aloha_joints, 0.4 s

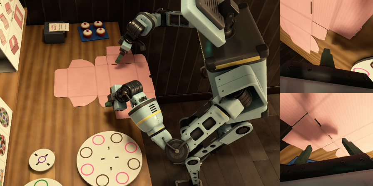R joints 80 41 -55 113 51 -102 70, 528 -217 964, 38 -6 -92, 23 97 3, 100. L joints 74 33 -47 107 49 -84 69, 579 143 970, 50 -28 -82, -17 90 -41, 0. Torso joints 448. Base. Camera 533 1065 2092, -7 -66 -74, -100 3 7
[1.286, 0.584, -0.813, 1.863, 0.849, -1.460, 1.203, 0.00, 1.401, 0.707, -0.963, 1.978, 0.885, -1.779, 1.221, 0.91, 0.448, 0.000, 0.000, 0.000]

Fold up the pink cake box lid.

[1.204, 0.595, -0.698, 1.712, 1.061, -1.241, 1.109, 0.00, 1.492, 0.618, -1.157, 1.961, 1.039, -1.843, 1.655, 1.00, 0.448, 0.000, 0.000, 0.000]
